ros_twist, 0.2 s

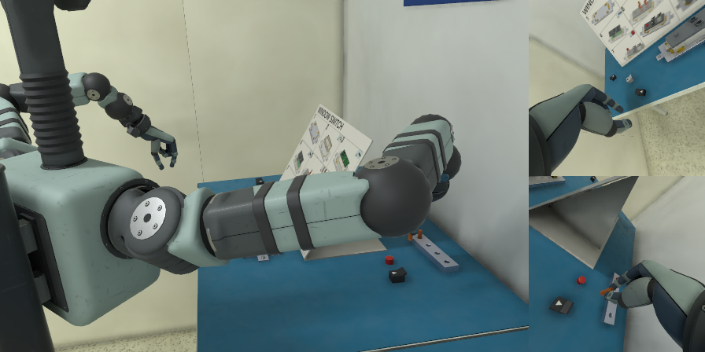R 519 -407 99, 1 0 -100, 87 49 1, 0, tips 13 32 105, 14 48 105, 6 38 52, -8 36 47. L 460 253 150, 0 0 -100, -94 35 0, 8, tips 13 -25 105, 13 -54 106, 5 -36 62, -8 -34 55. Base. Camera -273 -647 517, 74 57 -35, 59 -80 -6

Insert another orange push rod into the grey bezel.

right_twist: {linear: {x: -0.181, y: 0.136, z: 0.002}, angular: {x: 0.00, y: 0.00, z: 0.00}}
right_gripper: {position: 0.000}
right_thumb: {thumb_x: 0.000, thumb_y: 0.000, thumb_z: 0.000}
right_index: {index_x: 0.000, index_y: 0.000, index_z: 0.000}
right_middle: {middle_x: 0.000, middle_y: 0.000, middle_z: 0.000}
right_ring: {ring_x: 0.000, ring_y: 0.000, ring_z: 0.000}
left_twist: {linear: {x: 0.000, y: 0.000, z: 0.000}, angular: {x: 0.00, y: 0.00, z: 0.00}}
left_gripper: {position: 0.008}
left_thumb: {thumb_x: 0.000, thumb_y: 0.000, thumb_z: 0.000}
left_index: {index_x: 0.000, index_y: 0.000, index_z: 0.000}
left_middle: {middle_x: 0.000, middle_y: 0.000, middle_z: 0.000}
left_ring: {ring_x: 0.000, ring_y: 0.000, ring_z: 0.000}
cmd_vel: {linear: {x: 0.000, y: 0.000}, angular: {z: 0.00}}
